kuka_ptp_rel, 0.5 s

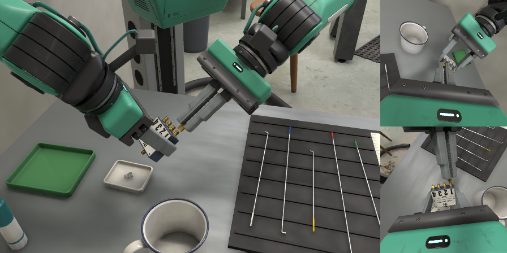R joints -38 109 28 103 -44 60 -72, 535 -397 110, 10 57 -82, 98 -17 0, 54. L joints 82 -10 -81 63 -71 48 171, 562 -357 137, -14 -81 -57, -91 -12 40, 5. Torso joints 568. Camera 881 -590 447, -62 46 -63, 61 80 -2

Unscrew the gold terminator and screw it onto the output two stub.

R: GRIP(44.2)
L: PTP_REL {A1 -0.21, A2 0.64, A3 -0.21, A4 1.89, A5 -0.48, A6 -0.72, A7 -0.26}
L: GRIP(0.0)
